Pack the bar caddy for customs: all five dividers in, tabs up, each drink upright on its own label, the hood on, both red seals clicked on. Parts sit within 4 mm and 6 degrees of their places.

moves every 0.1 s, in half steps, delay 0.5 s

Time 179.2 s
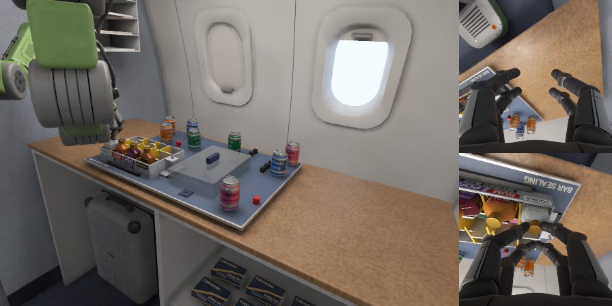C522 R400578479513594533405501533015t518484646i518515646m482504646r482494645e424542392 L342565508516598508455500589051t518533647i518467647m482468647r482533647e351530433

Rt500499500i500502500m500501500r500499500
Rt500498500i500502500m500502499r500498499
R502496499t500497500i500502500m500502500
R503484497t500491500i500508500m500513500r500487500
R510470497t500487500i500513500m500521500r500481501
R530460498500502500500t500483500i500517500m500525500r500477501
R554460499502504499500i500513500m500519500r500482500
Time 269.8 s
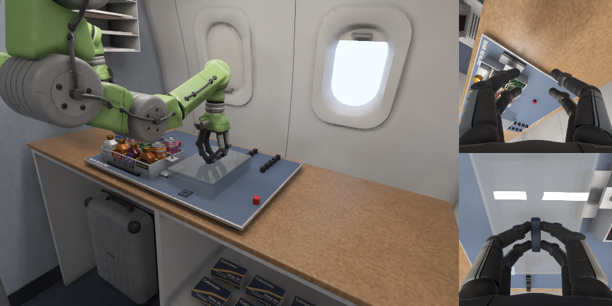C522 R490584454500600500414500550010t519488646i518514646m482513646r482488646e453536388 L385561516518598500497500600050t519532646i518467646m482467646r482533646e361525444

R478410505500486500500
R458410512500472500500
R440428519500460500500
R424454525500448500500
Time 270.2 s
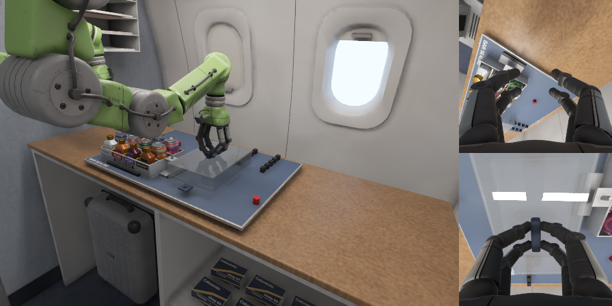C522 R490578453500600500413500550010t519488646i518514646m482513646r482488646e453534388 L385561516518598500497500600050t519532646i518467646m482467646r482533646e361525444

R417478526498444501500
R417490529500444500500e478496514
R417494529500442500500e479506518 Le500500503
R417498526500442500500e476500515
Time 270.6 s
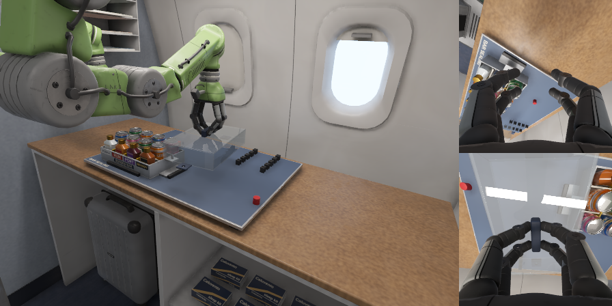C522 R484560456500600501407500537010t519488646i518514646m482513646r482488646e453524389 L385561516518598500497500600050t519532646i518467646m482467646r482533646e361525444

R418496527501444502500e476492515
R419498525501444502500e477494519
R419498525501444502500
R417496526501444502500
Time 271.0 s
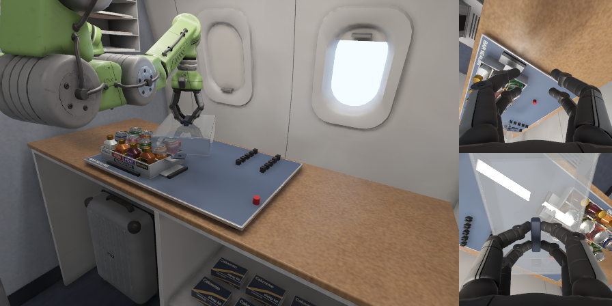C522 R466556462501600500400501496010t519488646i518514646m482513646r482488646e447519391 L385561516518598501497500600050t519532646i518467646m482467646r482533646e361525444

R421496525500446500500
R427496522500450500500
R440496519501458502500
R452496515501466502500
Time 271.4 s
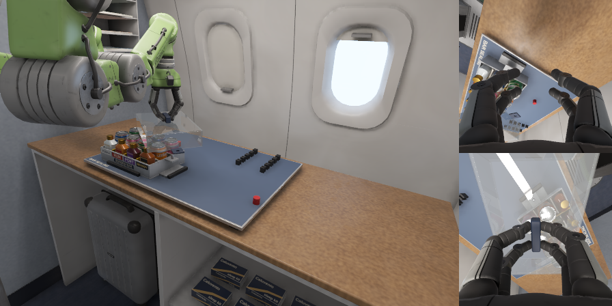C522 R449556468500600500411500454010t519488646i518514646m482513646r482488646e442518395 L385561516518598501497500600050t519532646i518467646m482467646r482533646e361525444

R470500507501478502500
R487508500501490502500
R497510497e500504497
R502506496t499522488i501468482m501470483r501530483e500500497
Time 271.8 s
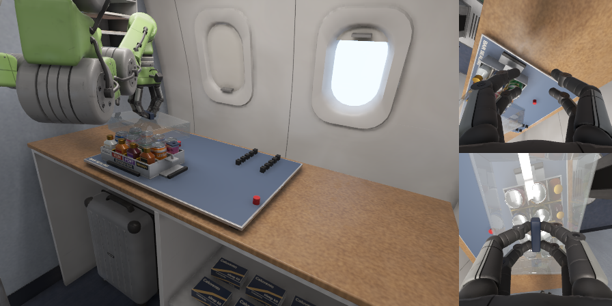C522 R432556474501600499436500423010t519488646i518514646m482513646r482488646e437516400 L384561516518598500497500600050t519532646i518467646m482467646r482533646e361525444

Re500500500
R500498497
hold
hold
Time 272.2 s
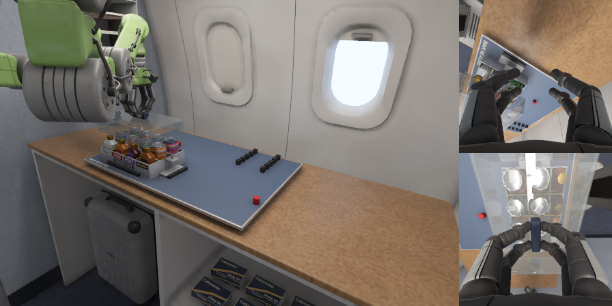C522 R426558476500600500447500415010t519488646i518514646m482513646r482488646e434516403 L384561516518598500497500600050t519532646i518467646m482467646r482533646e361525444

hold
hold
hold
R502498496
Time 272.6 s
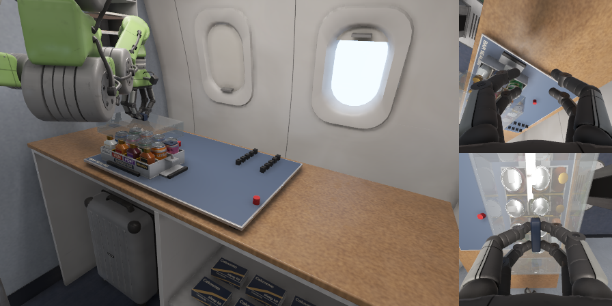C522 R426559476500600500447500415010t518488646i518514646m482513646r482488646e434516402 L385561516518598500497500600050t519532646i518467646m482467646r482533646e361524444

R505498493t500522489i501468483m501470483r501530484
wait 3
Ri501468483m501470483r501530484
Ri501468483m501470483r501530484
Ri501468483m501470483r501530484
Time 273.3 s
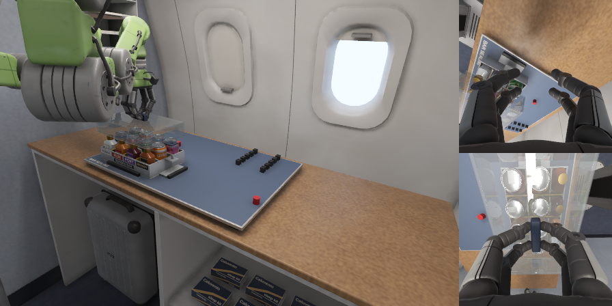C522 R427559476500600500447500415010t518488646i518514646m482513646r482488646e434516402 L384561516518598500497500600050t519532646i518467646m482467646r482533646e361524444

Ri501468483m501470483r501530484
Ri501468483m501470483r501530484
Ri501468482m501470482r501530483
R499498498500500497500i501468482m501470482r501530483
R500502500i501468483m501470483r501530484
R500504500i501468482m501470483r501530483
R500506497i501468482m501470483r501530483
R500508497i501468482m501470483r501530483
R502510496i501468483m501470483r501530484
R502508496i501468483m501470483r501530484
R499508496i501468483m501470483r501530484
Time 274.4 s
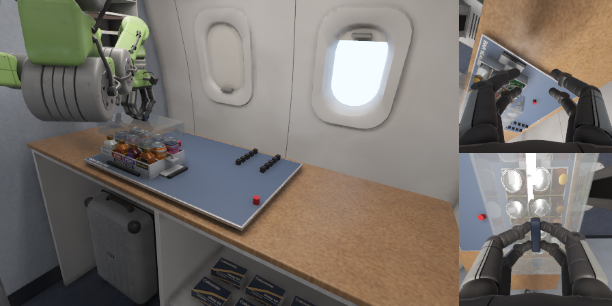C522 R427559476501600500447500415010t518488646i518514646m482513646r482488646e434516402 L384561516518598500497500600050t519532646i518467646m482467646r482533646e361524444

R500508497i501468483m501470483r501530484
R500508497i501469482m501470483r501530483
R500508497i501469482m501470483r501530483
R500510497i501469483m501470483r501530484
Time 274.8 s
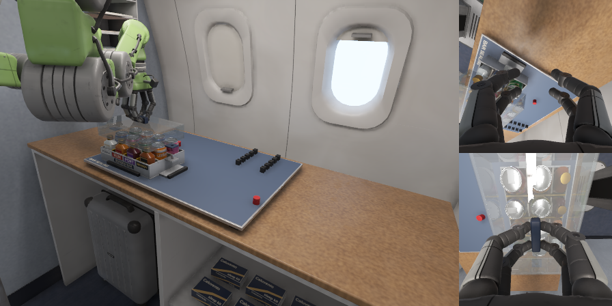C522 R427561476501600500447500415010t518488646i518514646m482513646r482488646e434518402 L385561516518598500497500600050t519532646i518467646m482467646r482533646e361524444

R502508496i501469483m501470483r501530484
R502508496i501469483m501470483r501530484
R500508497i501469483m501470483r501530484
R500508497i501469483m501470483r501530484
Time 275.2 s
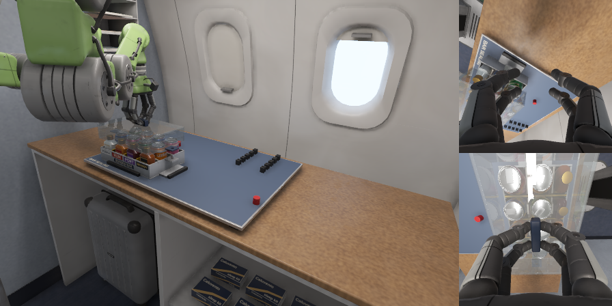C522 R427564476501600500447500415010t518488646i518513646m482513646r482488646e434519402 L384561516518598500497500600050t519532646i518467646m482467646r482533646e361524444

R500508497i501469483m501470483r501530484
R500508497i501469483m501470483r501530484
R500508497i501469483m501470483r501530484
R500508497i501469483m501470483r501530484
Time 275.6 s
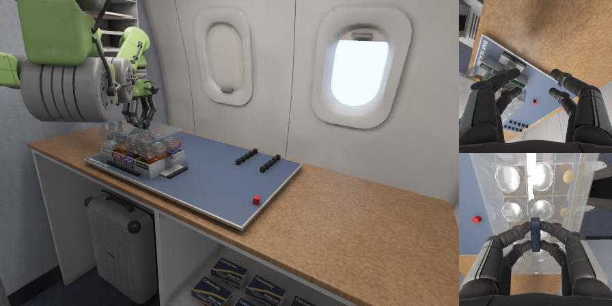C522 R427566476501600500447500415010t518488646i518513646m482513646r482488646e434521401 L384561516518598500497500600050t519532646i518467646m482467646r482533646e361524444

R500508497i501469483m501470483r501530484
R500508497i501469483m501470483r501530484
Ri501469483m501470483r501530484
Ri501469483m501470483r501530484
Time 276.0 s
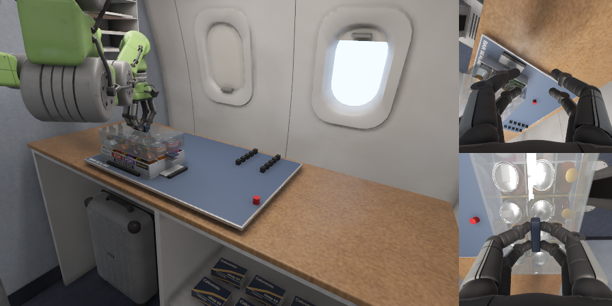C522 R427569476501600500447500415010t518488646i518513646m482513646r482488646e434522401 L384561516518598500497500600050t519532646i518467646m482467646r482533646e361524444

Ri501469483m501470483r501530484
Ri501469483m501470483r501530484
R502500496t499518491i501474487m501475487r501525487 L496498495500498500500
Rt500507497i501489496m501490496r501510496 L474498491500492500500
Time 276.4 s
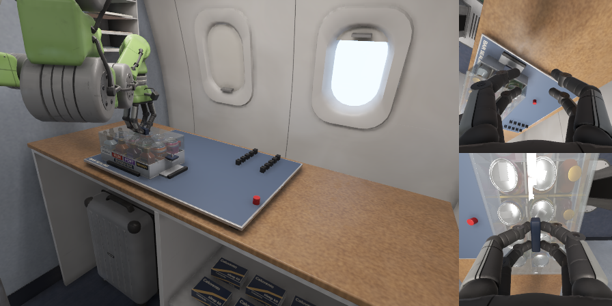C522 R427571476501600500447500415010t518488646i518513646m482513646r482488646e434524401 L384561516518598500497500600050t519532646i518467646m482467646r482533646e361524444

R500500497t500499500i500501500m500501500r500499500 L445498484500484500500
Rt500499500i500501500 L418498481500476500500
Rt500498500i500501500m500501500r500498500 L401500476500470503500e474512472
Rt500498500i500502500m500501500r500498500 L396500476500468503500e475512474
R500498497t500495500i500505500m500505500r500495500e500492500 L396498476500468500500e478508477
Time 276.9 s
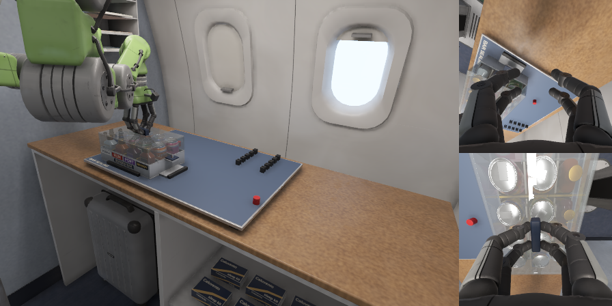C522 R427572476501600500447500415010t518488646i518514646m482513646r482488646e434524401 L384561516518598500496500600050t519532646i518467646m482467646r482533646e361524444

R503486495t500489500i500510500m500511500r500489500 L404500477500472500500
R511474491500502500500t500488500i500511500m500512500r500488500 L418504481498476501500
R530470480500504500500 L443514485498482501500
R551474467500508500500 L468520490500490503500
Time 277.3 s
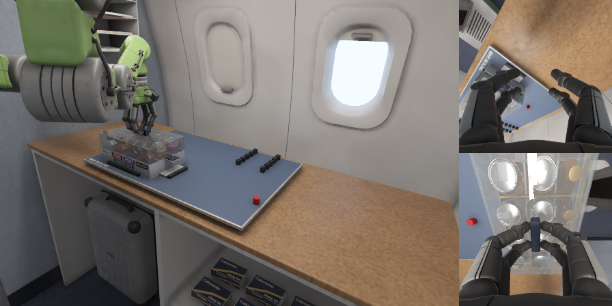C522 R427572476501600500447500415014t518485647i518516647m482516646r482485647e434524401 L368561513518598504479500598050t519532646i518467646m482467646r482533646e356526438

R573484453500510500500 L486516493500496503500
R588494443500512500500e526508454
R597498444500514500500e526518460 Le500498503
R598500448499514498500e525518468 Le500496500
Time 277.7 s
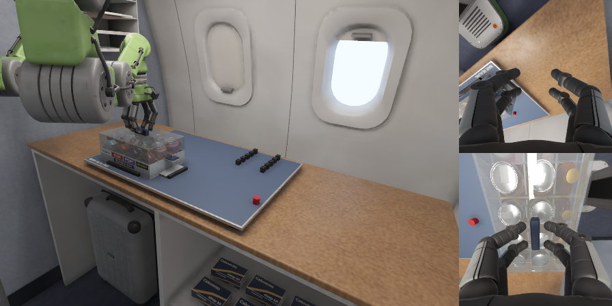C522 R428569476501600500446500416033t518475647i518524647m482524646r482476647e435522400 L347562509517598507459500591050t519532646i518467646m482467646r482533646e352528433

R603500460499514498500
R605500469499514498500
R605500469500514500500
R604500464500514500500
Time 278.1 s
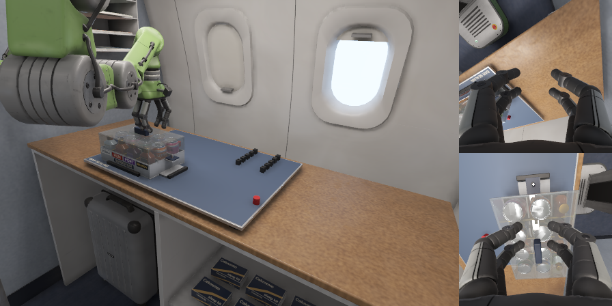C522 R442566467501600500441501420041t518471647i518528647m482529646r482472647e439522392 L342565508516598508455501589050t519532646i518467646m482467646r482533646e351530433

R603498457499514498500
R600498451499512498500
R595500445499512498500
R593500439500512497500
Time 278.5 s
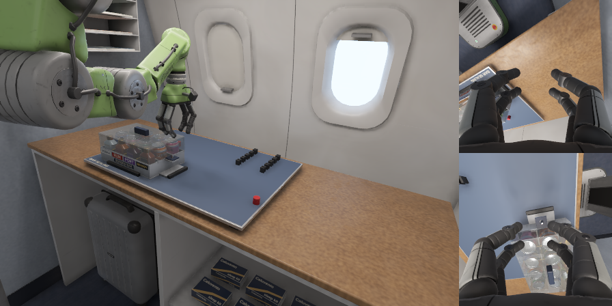C522 R464566458500600500432500426041t518471647i518528647m482529646r482472647e445525386 L342565507516598508454500589050t519532646i518467646m482467646r482533646e351529433

R586498435500514497500
R582498430500514500500
R580504424500512500500
R576508422499512498500
